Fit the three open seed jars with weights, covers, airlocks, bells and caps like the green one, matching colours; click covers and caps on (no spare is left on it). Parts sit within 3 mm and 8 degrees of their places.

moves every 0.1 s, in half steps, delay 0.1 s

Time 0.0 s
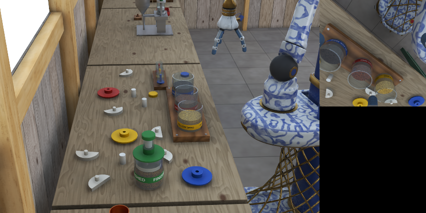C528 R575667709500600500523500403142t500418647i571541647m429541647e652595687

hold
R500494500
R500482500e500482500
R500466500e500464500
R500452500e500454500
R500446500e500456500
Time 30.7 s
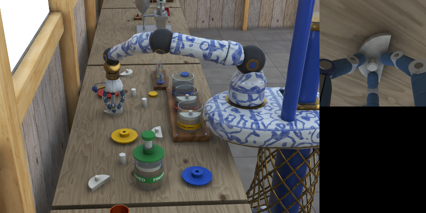C528 R449732689500600500495500600024t500480646i518510646m482510646e503635639

Rt500504500i496498500m503498500
Rt500504500i496498500m504498500
Rt500505500i496497500m504498500
Ri496497500m504498500
Rt500499500i496497500m504498500
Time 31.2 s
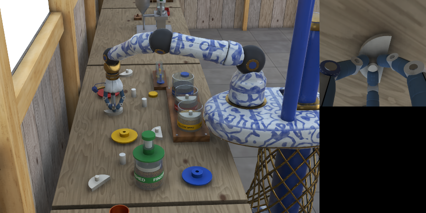C528 R449732689500600500495500600013t500486647i513507647m487508647e503635638

Rt500504498i495497497m504497498
R501494498t500513493i485491490m514491491
R503484499t500521489i477487483m523487484
R505470503t500521488i476486482m524487482
R513456506498502499500
R533442512498506499500m524486483
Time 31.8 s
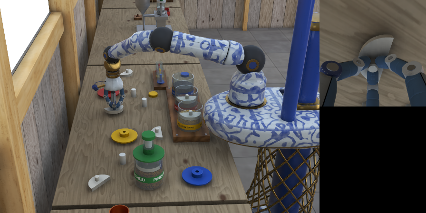C528 R450728689500600500495500600009t500488646i511507646m489507646e504631638

R555432522496508499500t500519489m523486483e517440492
R579428533494510498500
R596428540492514497500
R607432545492516497500
R611438547492516497500
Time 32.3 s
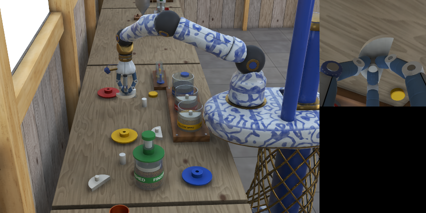C528 R469710696500600495505505600009t500488646i511507646m489507646e512612638

R615442547491516496500e537444524
R617448548491516496500e534454528
R618454550491516496500e533460534
R623458550492516494500
R623466550492516494500
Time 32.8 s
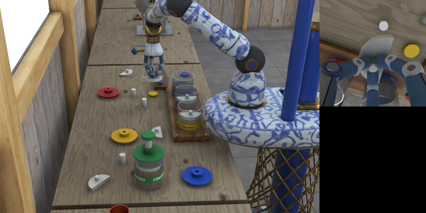C528 R497697707499599488518512598009t500488646i511507646m489507646e520600644

R617476548492516494500
R601492543492514494500
R585508535493512496500
R557520523495508497500e500516533
R530526513
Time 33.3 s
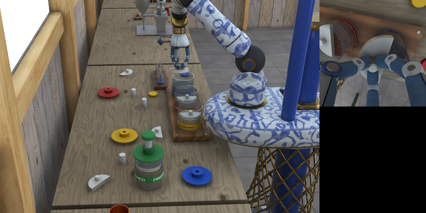C528 R527694718500598480532519593009t500488646i511507646m489507646e527597659

R509518504
hold
Ri478485483
hold
hold
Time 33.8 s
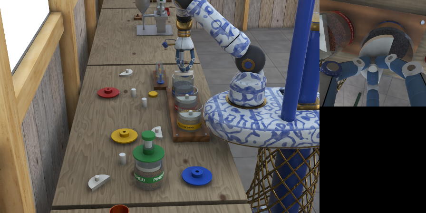C528 R529697719501598480532519593009t500488646i511506646m489507646e526599660

R500502500499494502500
R498508499499488502500
R498518499499490502500
R498526499
R500530500
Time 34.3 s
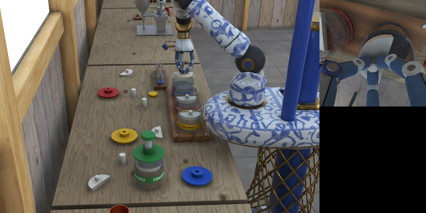C528 R529700719501598479527520594009t500488646i511506646m489507646e526599661

R501530498
R501528498
R500524500
R500522500
R500518500
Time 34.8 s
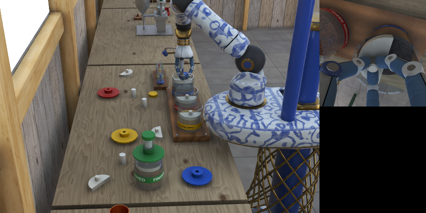C528 R529708719501598479527520594009t500488646i511506646m489507646e524603663

R500514500
R500512500
R500510500
R500506500
R500502500
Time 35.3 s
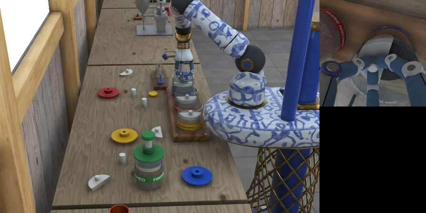C528 R529712719501598479526520594009t500488646i511506646m489507646e523605665

hold
hold
R502500501497500501500t500510495i488492493m513493493
R502502501496500499500t500501500i499500500m501500500
R500502500491500499500t500499500i501500500m499500500
R499500497488500499500t500499500i501501500m499501500
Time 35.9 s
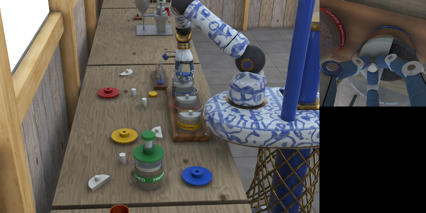C528 R529712719501597475527523594012t500486647i512507646m487507646e523606667

R501500498488500499500t500499499i501501499m499501499
R501500498488500499500
R501500498491500499500
hold
hold
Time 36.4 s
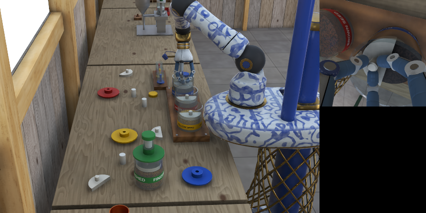C528 R529712718502595468527531591015t500485646i513508646m486508646e524609670

hold
hold
hold
R497498501
hold
R498500499
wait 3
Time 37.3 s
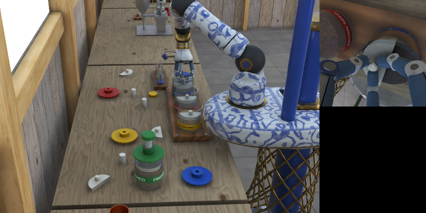C528 R529712718502595468527531591015t500485646i513508645m486508646e524609670

R500498500t500499500i501501500m499500500
hold
R501496503
R501496503t500498500i502500500
R499492502i502501501m499501501
R500488500
R500480500t500499501m499501501
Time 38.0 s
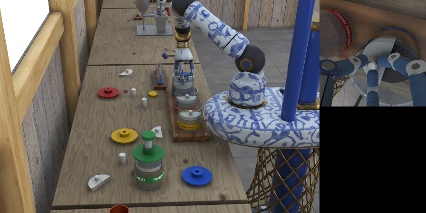C528 R529711719502595468527531591018t500483646i515509646m485509646e524608670

R500476500e501490491
R500472500e502490489
R500472500e504488491
R502482501
R500494500
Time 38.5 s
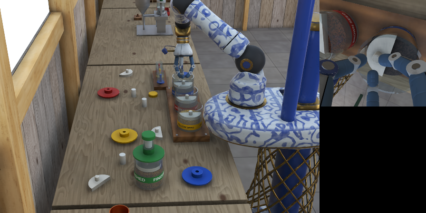C528 R529704719502595468527531591021t500482647i516509646m484509647e525605668

hold
hold
R499490497t500498499i502501500m498501500
R497478493501496503500t500494499i505503500m495503500
R487470472501482506500t500495500
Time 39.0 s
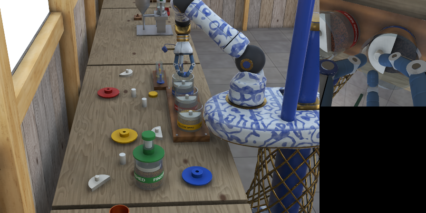C528 R528701718501595468526531592024t500480646i517510646m483510647e526603667

R475470447502466511500
R458474419503446517500
R447482398505430522500
R440490384503422524500e529446416
R439496378503420524500
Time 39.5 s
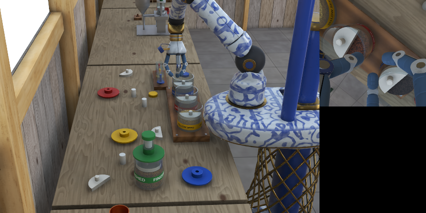C528 R519696699501596472479527594032t500476647i521512646m479512647e530592653

R437500374505416522500
R437504377505416522500
R436508376505416522500
R437510377504418519500
R439510375505416518500
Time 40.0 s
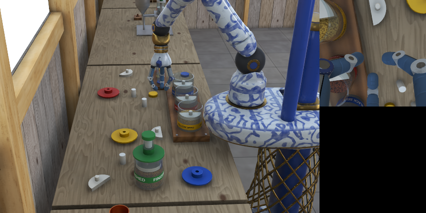C528 R500698663501598479411510544032t500476647i521512646m479512647e539581633

R439512375505416518500e502500453
R437514377503416517500e492508454
R438516380504418515500
R437518377504416515500
R437518377506416513500
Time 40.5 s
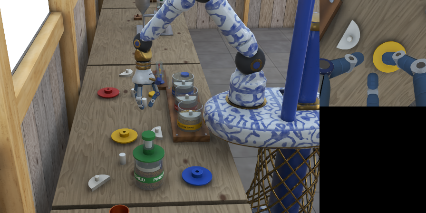C528 R484701633501599485403497474032t500476647i521512646m479512647e538582623

R437520377506414513500
R439522378504416512500
R441524379503418509500
R438526380506416509500e463556447
R438530380506416509500e461564443
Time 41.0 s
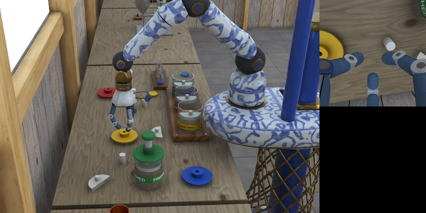C528 R465708597501600493460494409032t500476647i521512646m479512647e528595607

R440532381504418508500
R440536384506418506500
R443540390505422503500
R450542402505432503500
R459544425502446504500
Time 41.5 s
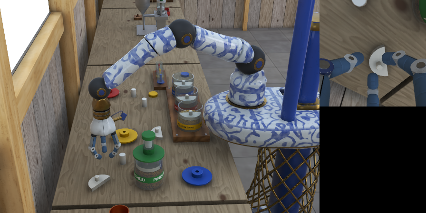C528 R450718567501600499532499405032t500476647i521512646m479512647e517620595

R472540452501464503500
R483534475501480503500
R492520490
R497506498499498502500
hold
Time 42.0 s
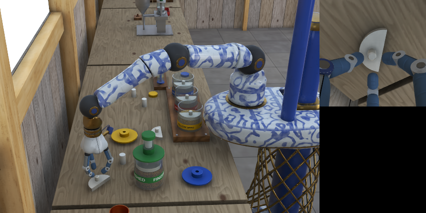C528 R446725559500600500549500413032t500476647i521512646m479512647e514633592

hold
R499512502500500500500
R498526503
R498534503
R499530502
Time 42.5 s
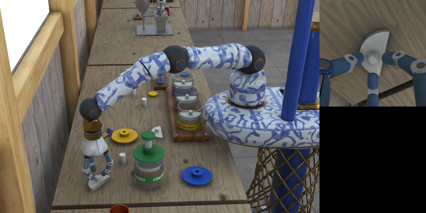C528 R445729560500600500550500413032t500476647i521512646m479512647e513636592

R502520501
hold
hold
hold
R500500500t500506500i496498500m504497500
R501502498
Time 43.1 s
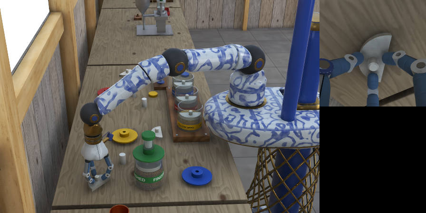C528 R445732560500600500549500413030t500477647i520512646m480512647e513638592

Ri496498500m504497500
Rt500506500i496497500m505497500
Rt500505500i496497500m505498500
Rt500505500m505498500
Rt500501500i496498500m505497500
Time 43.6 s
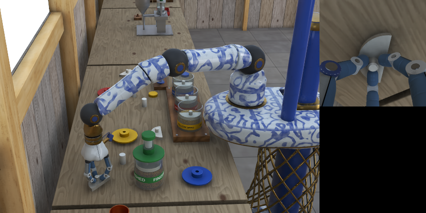C528 R445732559500600500549500413015t500486647i514508646m487508647e513638592

Ri496498500m505497500
Rt500504498i496498498m505497497
Rt500513494i487492492m514492491
R499494502t500520489i479488485m521488484
R499484502m521488485
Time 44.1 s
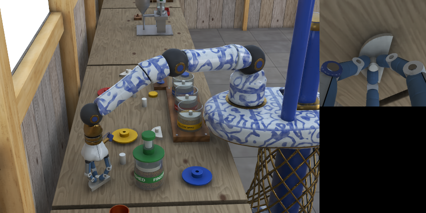C528 R445732559500600500549500413010t500488647i513507646m489506646e513638592

R501470506
R507458514502502501500
R517446535503506499500i479488486m521488485
R528440559503508499500i479487486
R539440586503512499500e532392528
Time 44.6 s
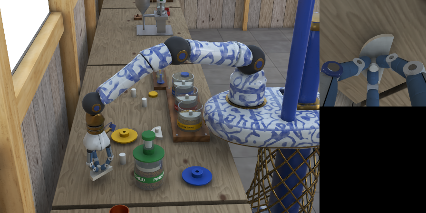C528 R448722565500600501547501412009t500488646i512507646m489506646e515628593

R550442602504514501500
R554448610506516499500
R555454613506516499500
R554458615506516499500
R555460616506518499500
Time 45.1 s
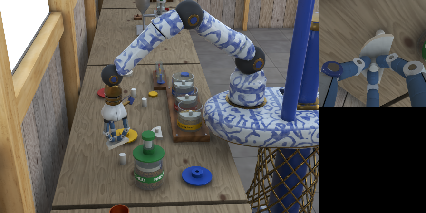C528 R463708596499600504533504406009t500488646i512507646m489506646e527596606

R554464617506518499500
R556466619506518499500
R555468620506518499500e546454540
R556470619504516501500e545460537
R556472619504516501500
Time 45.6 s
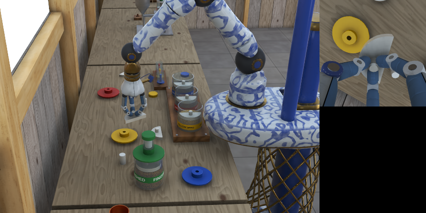C528 R477700623499600507519507402009t500488646i512507646m489506646e537584616

R558472622507518500500
R556476619507518500500
R556478619504518501500
R556478621504518501500
R556480621506516502500
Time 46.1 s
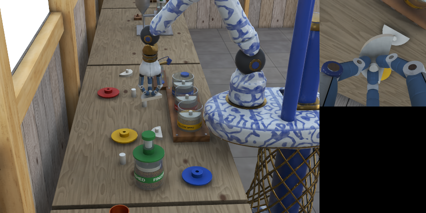C528 R493693655499599511503511401009t500488646i512507646m489506646e548576628

R556482619506516502500
R558484620506518502500
R558486620506518502500
R558490620506518502500
R556492621506518502500
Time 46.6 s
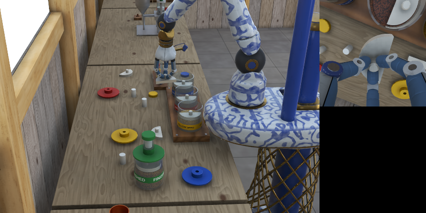C528 R510689690499599516485515402009t500488646i512507646m489506646e555573640

R556496621506516502500e490508537
R556502619505516503500e482514541
R553510612505516503500e482518548
R547520599506514502500
R539526579504512501500
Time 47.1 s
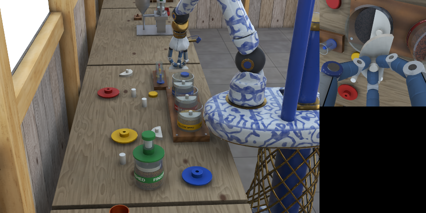C528 R524690718499598519471518406009t500488646i512507646m489506646e553576650

R525530550503508502500
R512530525
R503518509
R501506503i480486485
hold
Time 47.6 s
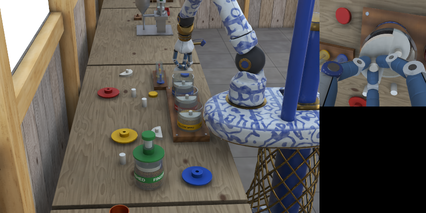C528 R529697728499598520467519408009t500488646i512507646m489506646e549580659

hold
R498502496501496498500
R499508494501494498500
R501518496501496498500
R501526498
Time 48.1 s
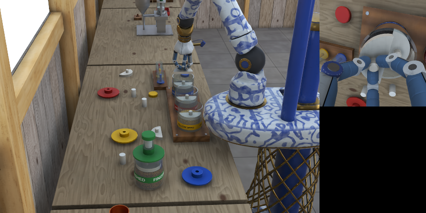C528 R529699727499598521470520407009t500488646i512507646m489506646e549581660

R498530499
R500530500
R502526501
R500524500
R500520500
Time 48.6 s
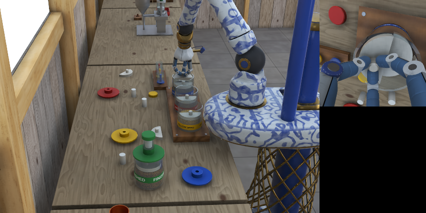C528 R529707727499598521470520407009t500488646i512507646m489506646e546584664

R500518500
R500516500
R500514500
R500510500
R500506500
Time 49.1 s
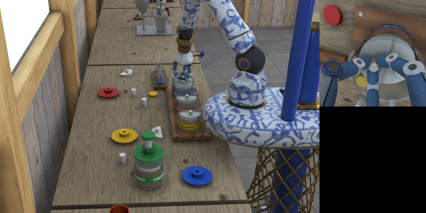C528 R529711727500598521470520407009t500488646i512507646m489506646e544586666

hold
hold
hold
Rt500509496i489493494m511493494
R499500502504500501500t500499500i499500500m501500500
R499500502509500501500i501500500m499500500
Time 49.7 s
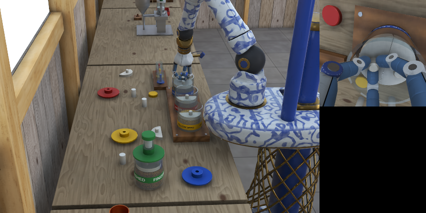C528 R529712727499597523470521407011t500487647i513507646m489506646e544586666

R500500500512500501500t500499500i501501500m499501500
R500500500514500500500t500500499
R499500502514500500500
Ri500500499m500500499
hold
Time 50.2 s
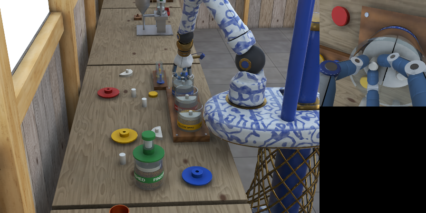C528 R528712728499595532470531410015t500485646i514508646m487508647e542586663

hold
hold
R501498498t500499500i501500500m499501500
R501496498t500498499
Rt500498500
R498496499t500498500m499500500
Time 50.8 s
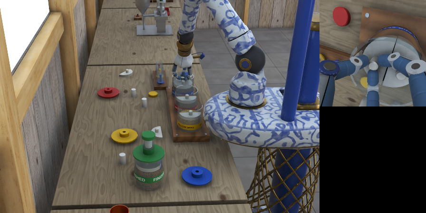C528 R529711728499595533470531410017t500484646i515508646m486508646e542586662

R498492499i500500501
R501488498t500499501i500501501m498500501
R503482499
R500476500t500499500
R500470500
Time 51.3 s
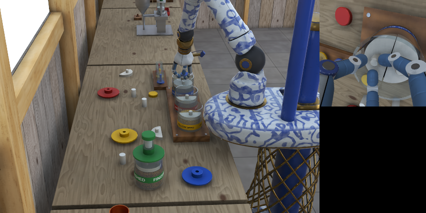C528 R529708728499595532470531410019t500482647i515509647m484509647e543584660

R500470500m500501500
R500482500
hold
hold
hold
R500490500t500494500i505503500m495503500
